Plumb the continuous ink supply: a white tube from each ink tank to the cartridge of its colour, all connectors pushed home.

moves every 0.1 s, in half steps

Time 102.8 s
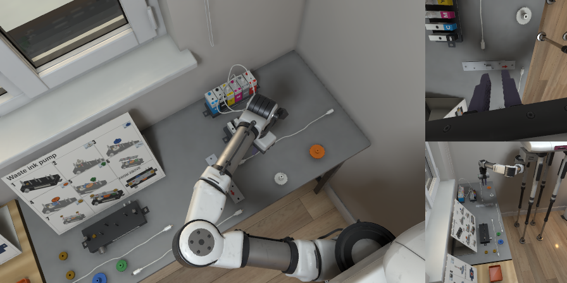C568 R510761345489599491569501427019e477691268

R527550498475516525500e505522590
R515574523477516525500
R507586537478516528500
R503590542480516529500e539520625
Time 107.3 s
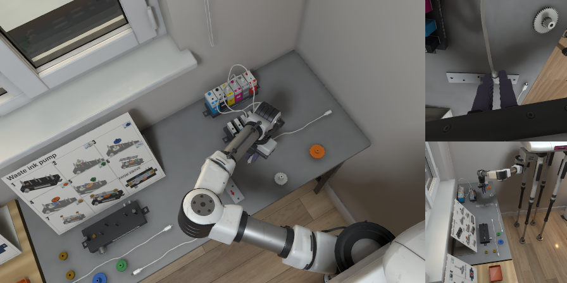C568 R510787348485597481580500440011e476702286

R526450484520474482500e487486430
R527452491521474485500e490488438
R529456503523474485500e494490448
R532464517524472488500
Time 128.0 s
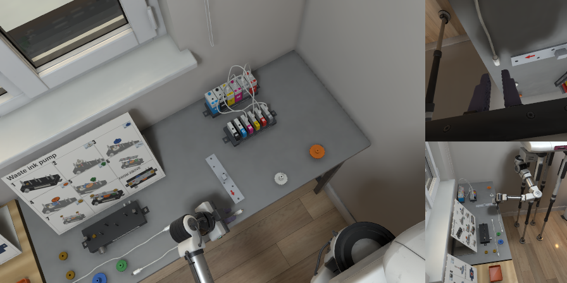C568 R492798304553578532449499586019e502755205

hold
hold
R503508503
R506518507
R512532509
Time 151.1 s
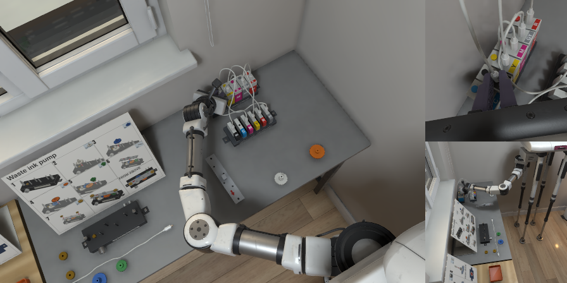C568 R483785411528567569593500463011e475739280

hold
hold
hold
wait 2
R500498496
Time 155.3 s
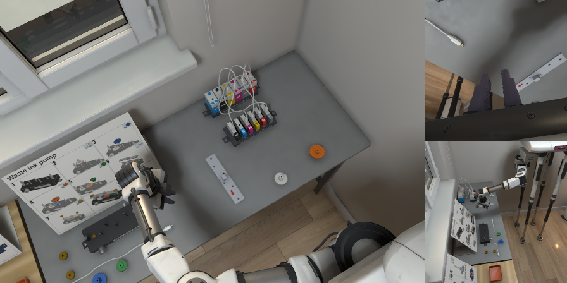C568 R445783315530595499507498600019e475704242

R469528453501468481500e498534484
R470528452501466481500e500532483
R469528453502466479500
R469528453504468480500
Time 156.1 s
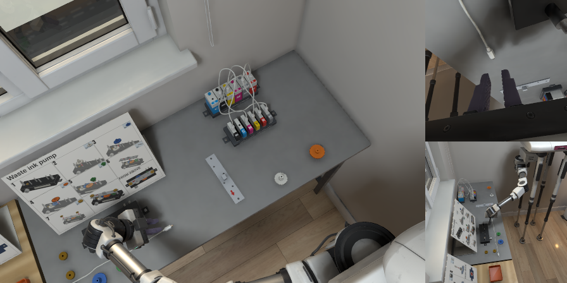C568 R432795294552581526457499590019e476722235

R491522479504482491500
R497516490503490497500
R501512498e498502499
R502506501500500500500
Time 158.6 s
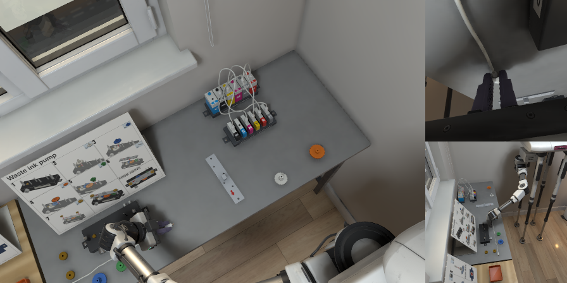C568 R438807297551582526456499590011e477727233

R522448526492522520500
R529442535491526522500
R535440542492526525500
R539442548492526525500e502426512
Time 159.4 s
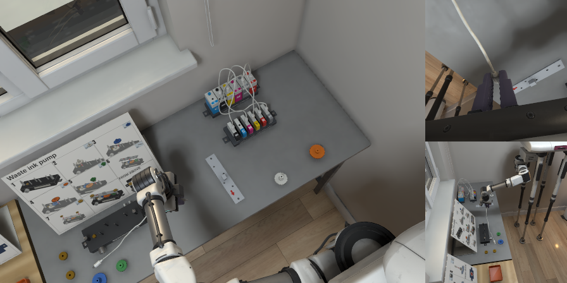C568 R454783315521598502492499600011e478698236

R547448549501528526500e508460514
R550454548501526526500e505476510
R554466549501526526500e498494510
R558476551503526525500e496500516
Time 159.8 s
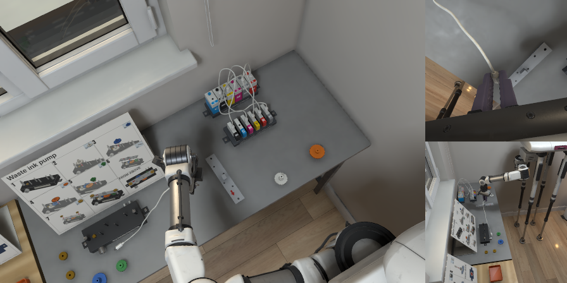C568 R463775324504600500510499599011e479692239

R563486553505526526500e491514518
R565490553507526526500e492508527
R568492552509526527500
R568492552509528525500e492502538
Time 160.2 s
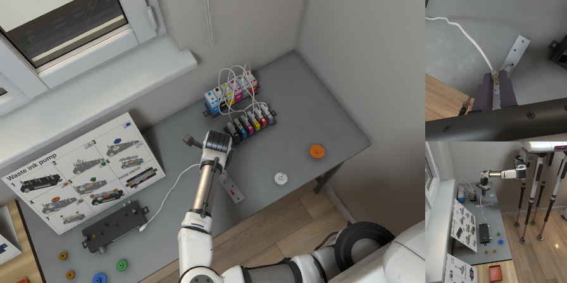C568 R479772337482598507532499595011e478693245

R568492552510528523500e488518542
R566494552512526524500
R566494550514526525500
R566494550515526523500
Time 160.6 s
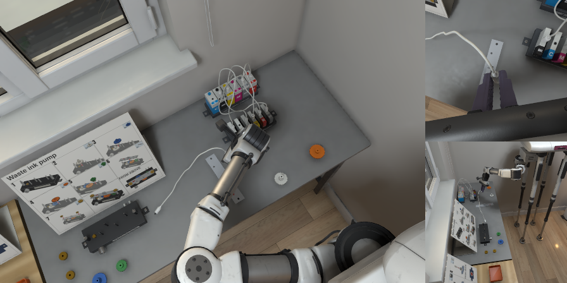C568 R491771346469593518548498588011e476694254

R559500553515526523500e499494562
R546506557515526521500e502498565
R535514563517526522500
R526522566518528520500
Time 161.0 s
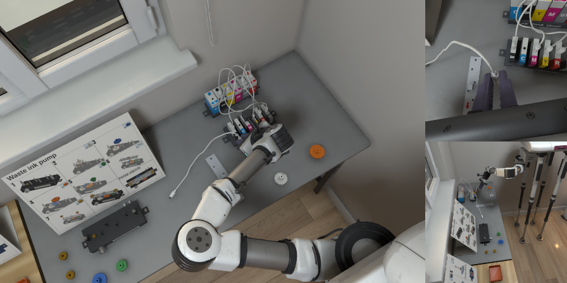C568 R502772360459583538566498575011e475694268

R519526567518528520500
R512528569521526519500e498534544
R504530566521526517500e498538533
R497530563522526515500e496542520
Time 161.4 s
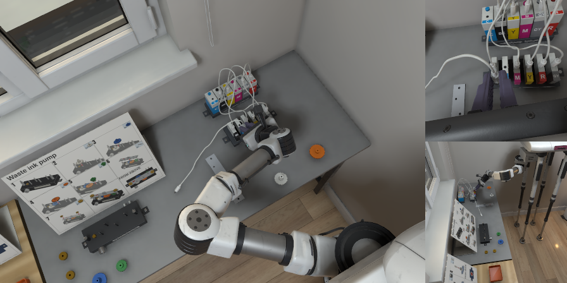C568 R504778375458571557579498561011e475701277

R489530556520524514500
R484532545517520511500
R484532530512512507500
R485528518507506505500
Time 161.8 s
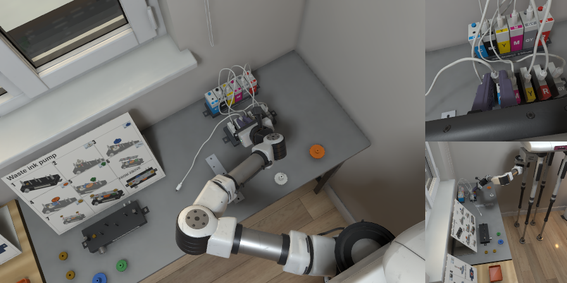C568 R502785383461561569586498551011e473711278

R490522509
R494514504
hold
hold
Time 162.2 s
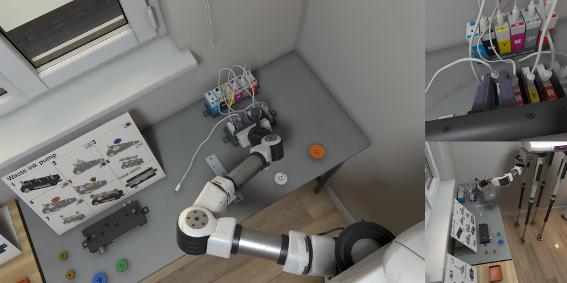C568 R500787384461560570586498550011e473714279

R500500500
hold
hold
hold
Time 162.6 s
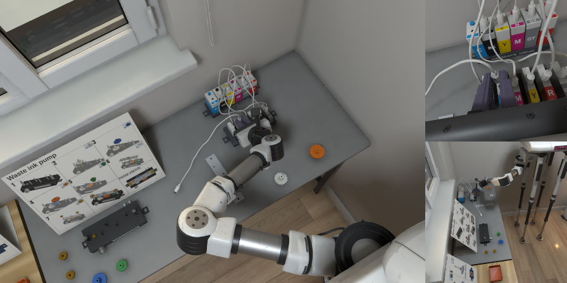C568 R500787384461560570586498550011e473714279

hold
hold
hold
hold
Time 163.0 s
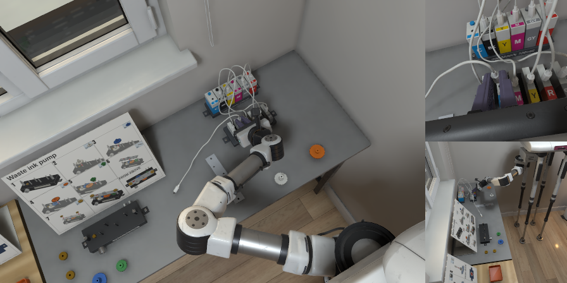C568 R500787384461560570586498550011e473714279

hold
hold
hold
hold
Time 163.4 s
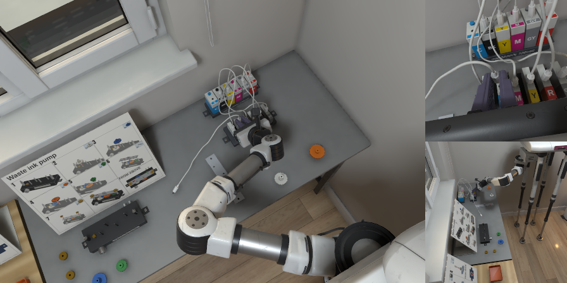C568 R500787384461560570586498550011e473714279

hold
hold
hold
hold
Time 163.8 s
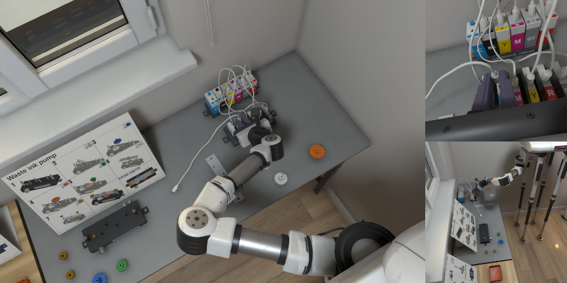C568 R500787384461560570586498550011e473714279

hold
hold
hold
hold
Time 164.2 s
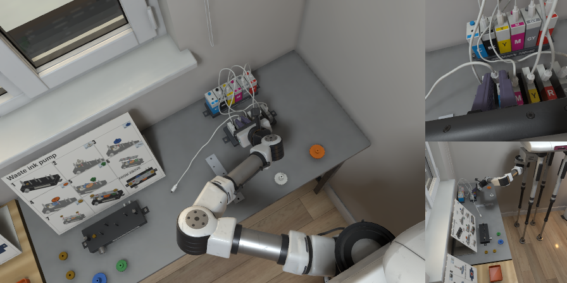C568 R500787384461560570586498550011e473714279

hold
hold
hold
hold
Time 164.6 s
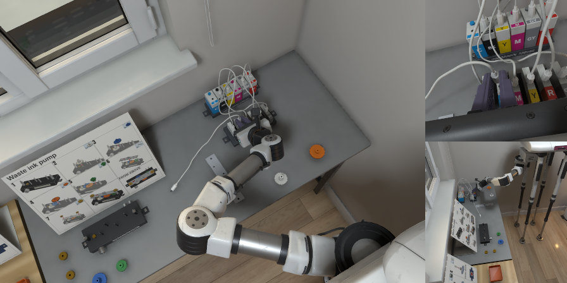C568 R500787384461560570586498550011e473714279

R500502500
R500512500e500502504
R500524500
R502524501
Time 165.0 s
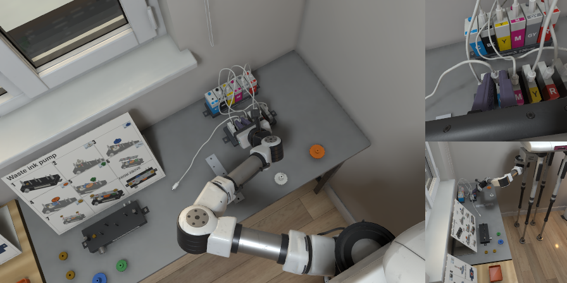C568 R500790384461560570586498550011e473715279

R502520501
R500518500
R500516500
R500516500498502499500
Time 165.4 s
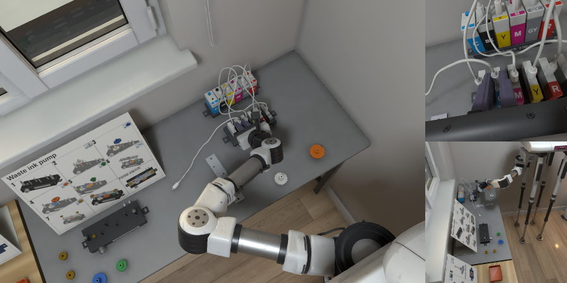C568 R500793384460560570586499550011e473719280

R500520500
R501522498497500497500e500504504
R501526498
hold
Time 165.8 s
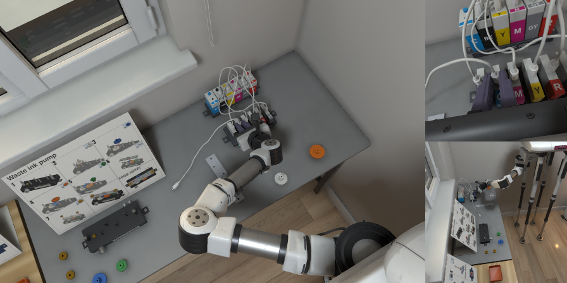C568 R500795384461559570587498550011e473720280

hold
R500510500
R500504500496500499500
R500502500
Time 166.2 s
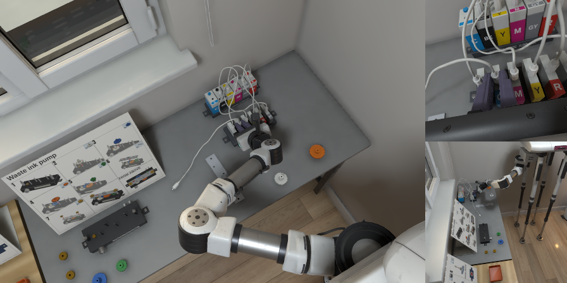C568 R500795384461560570587499550011e473720280

hold
hold
R500502500500500500510
R500502500500500500508
hold
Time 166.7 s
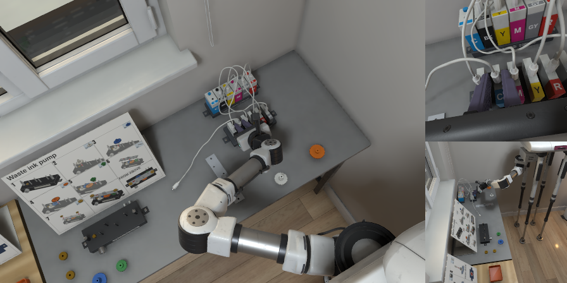C568 R501796384461560570587499550021e473720280

hold
R501498498
R504494495
R508488486
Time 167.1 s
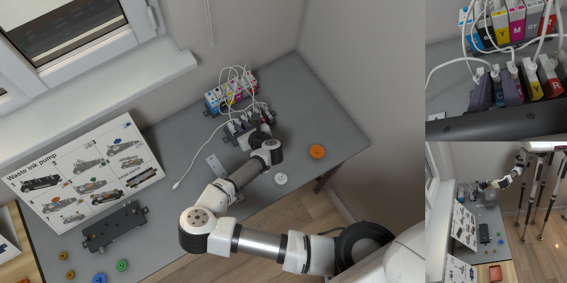C568 R501795384461560570587499550019e473720280

R511480477498502499500
R513474466495504496500e497464475
R511474461490508494500e500448472
R508480458484512492500e499430463
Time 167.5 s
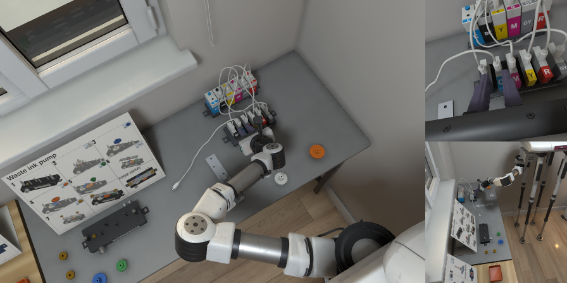C568 R504790376466565568589498546019e473713275

R503486454477518489500
R499490452472520489500
R496492451470522488500e519414467
R490492455469522490500e519428467
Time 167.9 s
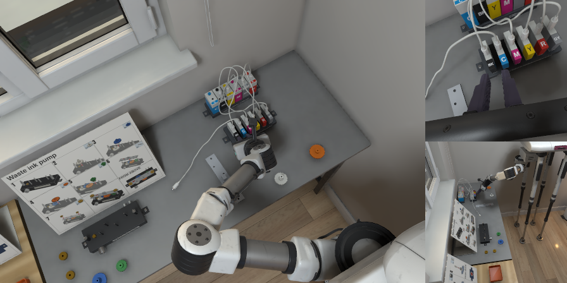C568 R504788366481580557594499533019e475695267

R483494461468522489500e518444475
R474500468467522491500e515458484
R465502475469522492500e508480490
R459504479468522494500e497508492
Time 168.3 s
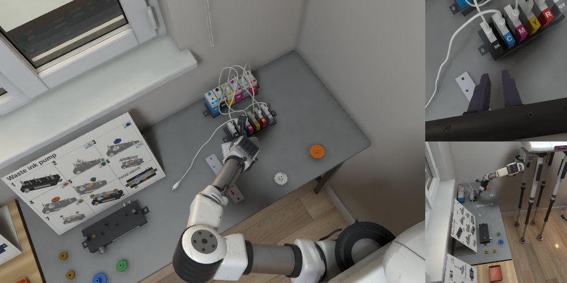C568 R497787360494591540598499517019e478686263

R456506481467524496500e486536492
R456508481467524496500e482554497
R456508481467524498500e487544512
R456506481466522499500
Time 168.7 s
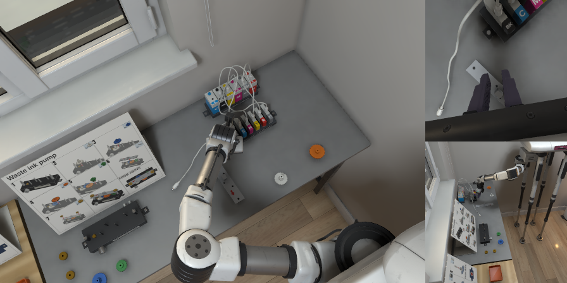C568 R488789356501598518600499500019e475694262

R456504481467522502500
R453504482466522504500
R453504482468522505500
R453504482467522507500
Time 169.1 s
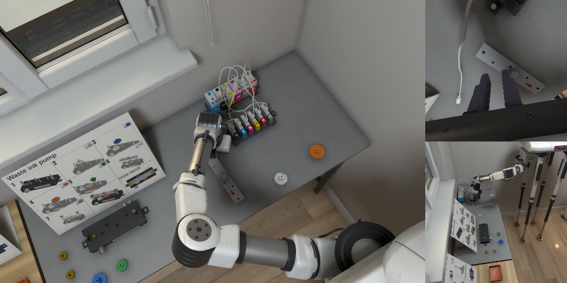C568 R478790352500600494599499484019e475696271

R453504482467522507500e508496550
R453504482468522509500
R453504482470522512500
R453506484470522512500
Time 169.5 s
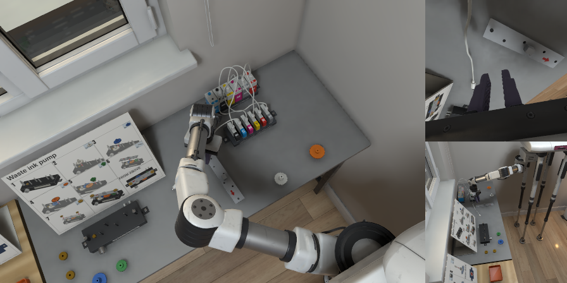C568 R468791348491596472595500468019e477696281

R455510484470522512500
R454514486469522514500
R455516489470522516500e508524544
R457520490472522517500e505534536
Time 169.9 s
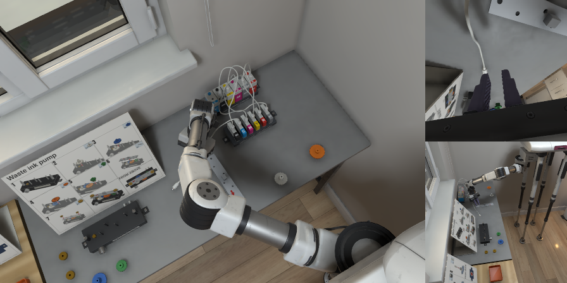C568 R458794345476586454588500453019e478700291

R459524488474522518500
R464524488477518515500
R469520490484514513500
R478518489490510509500
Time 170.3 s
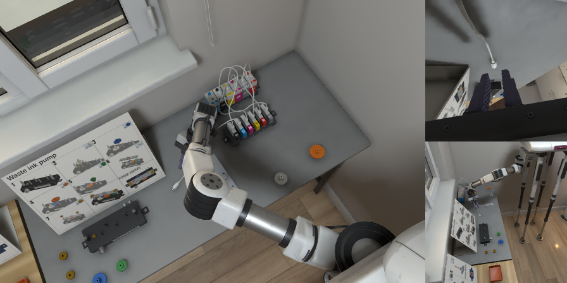C568 R451799342462575446582500443019e479706297

R487514490
hold
R496502499
hold
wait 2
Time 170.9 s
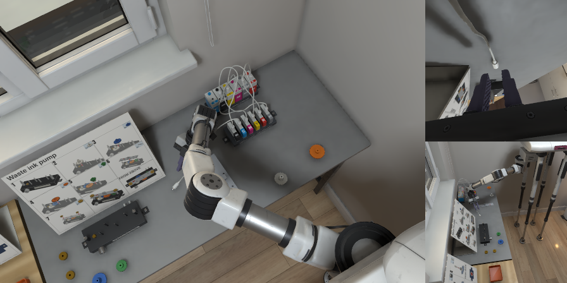C568 R450800341461574446581500442019e479707297

R497504497500502500500
R495510491
R488520482498504499500e492514486
R482528476497506501500e487528473
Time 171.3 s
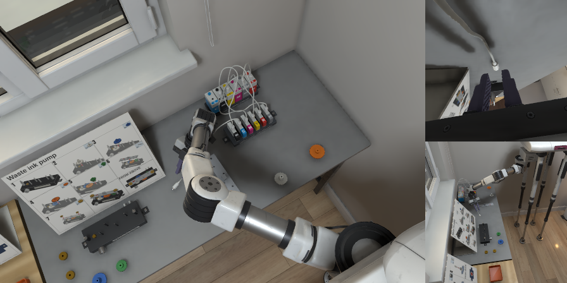C568 R448803339459574446580500440019e479708296

R477534472499508502500
R477534472500506500500
R479530477500504500500e490526477
R486524482e490532477
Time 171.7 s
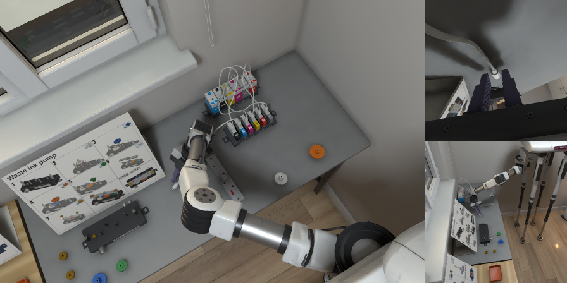C568 R444810333457574448577500437019e476714291

R490516487e493522480
R494510493
hold
R499504497
R499504497500500500481
hold
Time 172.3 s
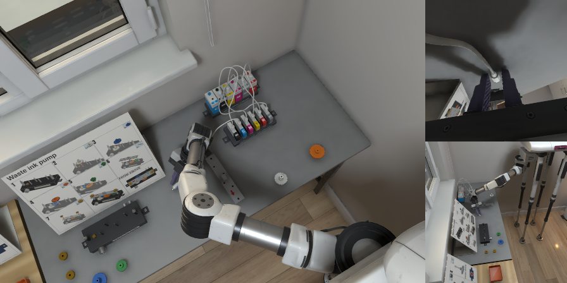C568 R442811332457574448577500436019e475717288

hold
hold
hold
hold
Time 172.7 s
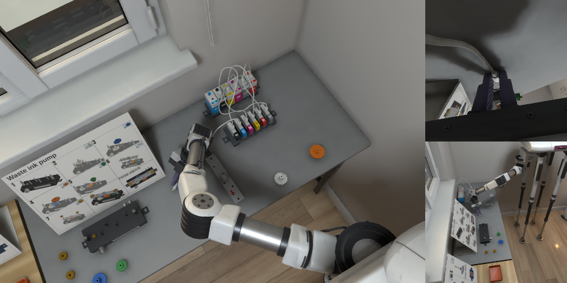C568 R443811332457574448577500436011e475717288

hold
hold
R500496500503500497500
R502488501507498494500
R512472503513496490500
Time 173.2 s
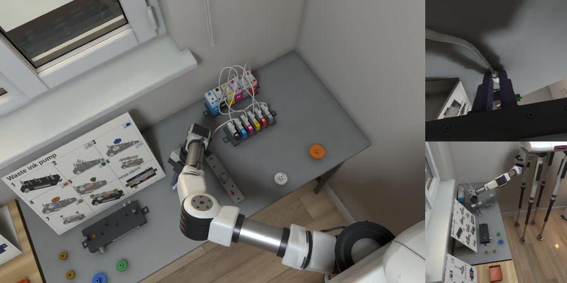C568 R442810332459576449578500437011e475716286

R527460508519496484500
R547450512523494479500
R562446516526492478500
R573444522528492477500e496464449
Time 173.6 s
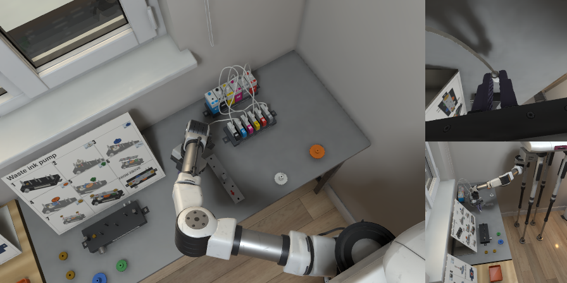C568 R452800335471588461580500440012e473709276

R576444526530492478500
R569438533530492478500
R555434541530492478500
R540430550530492478500e501488470
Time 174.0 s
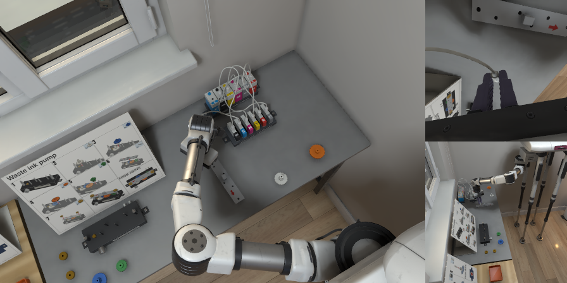C568 R466787342487597481583500445012e473704266

R529426558530494478500e502490479
R521422562532494478500e500498483
R518426563531492480500e499504487
R517438567531492480500e498512495
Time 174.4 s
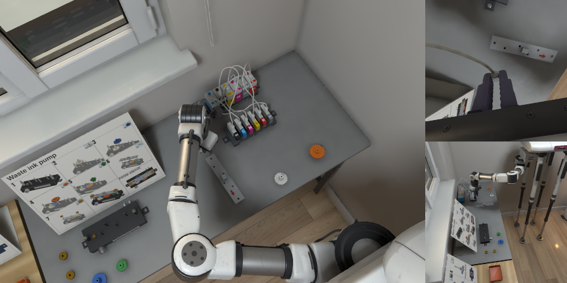C568 R470772353501600501586500448012e473703262

R516454575531492480500e497522503
R517476584533494481500e495536513
R515494588533494483500e495546519
R514508591533492483500e495554528
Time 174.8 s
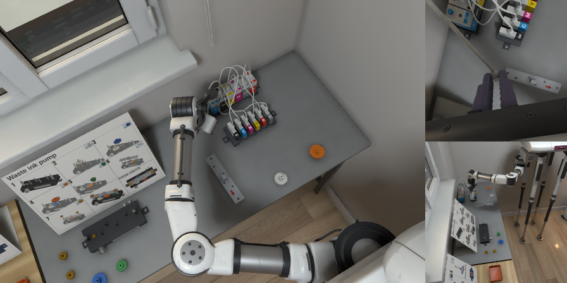C568 R474764371515595527588499453012e472710265

R513514593534492483500e497560529
R514518591534492485500e499560525
R512520589534492485500e502562527
R509522585534492485500e506568524
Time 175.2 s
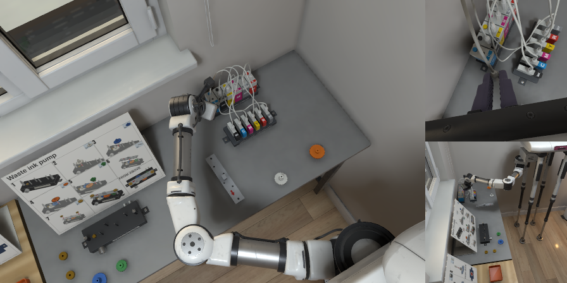C568 R476766388523585547591499458012e472722271

R507528576533492487500e507566520
R506534560528494489500
R503538546521496491500
R501534530513498494500
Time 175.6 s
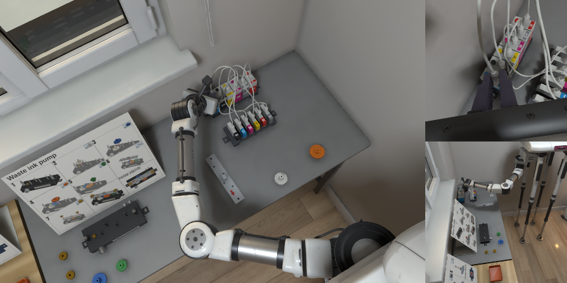C568 R477773404528569566593499462012e474735276

R499530519507498498500
R499520508
R500514504
hold
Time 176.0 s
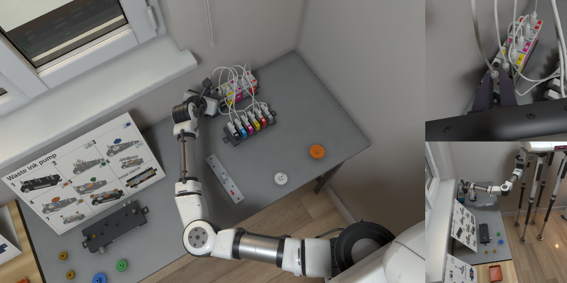C568 R477778407528567569593499463012e475740277

R502502501
hold
hold
R498510499
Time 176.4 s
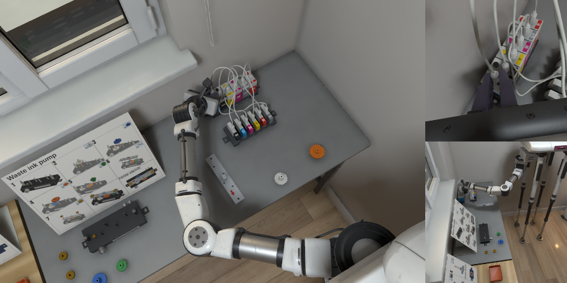C568 R477778407528567569593499463012e475740277

R496520499502500501500
R498522499
R500520500
R500518500
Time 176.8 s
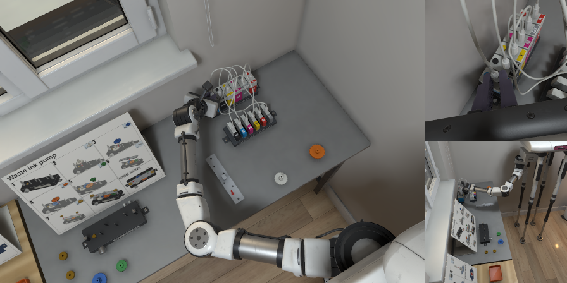C568 R476782407528567569593500463012e476743277

R500516500e502506501
R501516498e500502500
R501520498498500499500e501504503
R501524498e502506507
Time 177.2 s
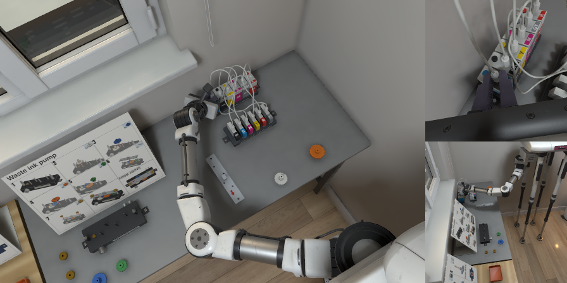C568 R476784407528566570593500463012e476744277

R501528498496500500500e502504507
hold
hold
R500510500
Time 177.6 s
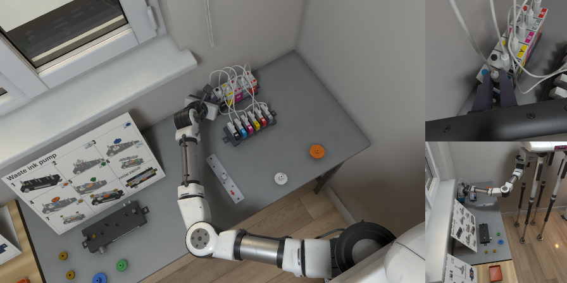C568 R476785407528566570593500464012e476744277

R500506500497502501500
R500504500
R500504500498500499500
hold
hold
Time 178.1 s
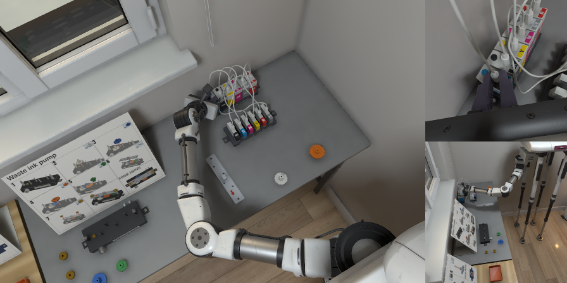C568 R476785407528566570593499463012e476744277

R500504500500500500510
R500504500500500500507
hold
hold
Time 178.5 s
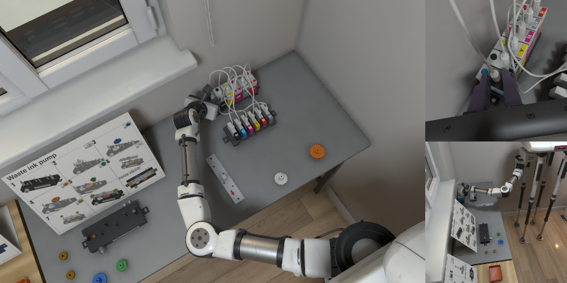C568 R476786407528566570593499463019e476744277

hold
hold
R499496497
R498494493
R495488485
